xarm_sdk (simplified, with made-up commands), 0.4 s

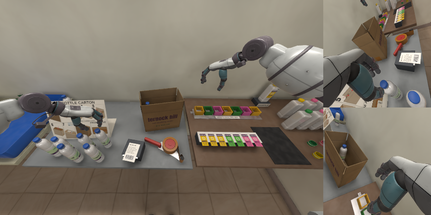R 692 -301 1163, 1 -1 -100, 77 63 0, 85, tips 21 5 153, 34 110 155, 9 111 155. L 490 397 1016, 0 0 -100, -56 83 0, 44, tips 21 -26 153, 34 -90 155, 9 -90 154. Base. Head 0 46. Camera 133 0 1531, 70 0 -72, 0 -100 0
right.set_servo_cartesian([691.6, -301.4, 1163.1, 179.9, 0.7, 129.3])
right.set_gripper_position(607)
right.move_thumb(21.3, 5.2, 153.1)
right.move_index(33.7, 110.3, 154.9)
right.move_middle(9.2, 111.0, 154.5)
left.set_servo_cartesian([490.5, 397.2, 1015.5, 179.7, -0.1, -145.9])
left.set_gripper_position(313)
left.move_thumb(21.2, -25.9, 153.2)
left.move_index(34.0, -90.0, 155.0)
left.move_middle(9.3, -90.2, 154.4)
base.move(0.0, 0.0, 0.0)
head.move(0.1, 45.8)

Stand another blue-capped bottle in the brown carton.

right.set_servo_cartesian([691.8, -301.3, 1163.0, 179.9, 0.7, 129.3])
right.set_gripper_position(610)
right.move_thumb(20.7, 5.1, 153.0)
right.move_index(33.7, 110.1, 154.9)
right.move_middle(8.7, 111.5, 154.8)
left.set_servo_cartesian([487.2, 396.1, 982.9, 179.7, -0.1, -145.9])
left.set_gripper_position(247)
left.move_thumb(21.2, -31.9, 153.2)
left.move_index(34.0, -84.0, 155.0)
left.move_middle(9.3, -85.2, 154.4)
head.move(0.2, 45.9)
